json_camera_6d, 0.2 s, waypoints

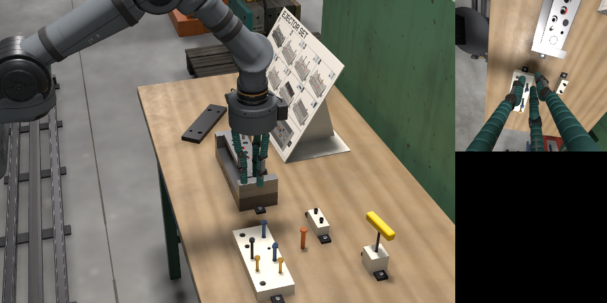R 56 55 1374, 3 82 57, 31 -55 78, 26. Base. Camera 966, -2 -83 -56
{"arm": {"position": [0.056, 0.055, 1.374], "rotation": [-0.952, -0.149, 0.269, 0.306, -0.547, 0.779], "gripper": 0.026}, "base": [0.000, 0.000, 0.000]}

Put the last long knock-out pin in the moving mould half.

{"arm": {"position": [0.054, 0.085, 1.331], "rotation": [-0.945, -0.168, 0.280, 0.326, -0.538, 0.777], "gripper": 0.026}, "base": [0.000, 0.000, 0.000]}
